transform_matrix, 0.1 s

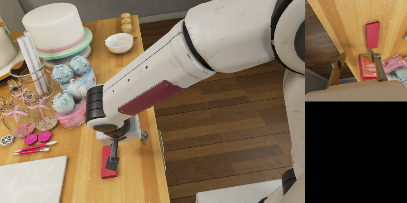R 288 374 79, 37 -1 -93, 1 100 -1, 78. Camera -108 296 624, 71 -2 -70, -12 -99 -10
matrix: -0.931 0.007 0.365 0.288 0.003 1.000 -0.012 0.374 -0.365 -0.010 -0.931 0.079; gripper: 0.078

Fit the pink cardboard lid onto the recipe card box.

matrix: -0.914 -0.002 0.406 0.269 -0.003 1.000 -0.004 0.429 -0.406 -0.005 -0.914 0.083
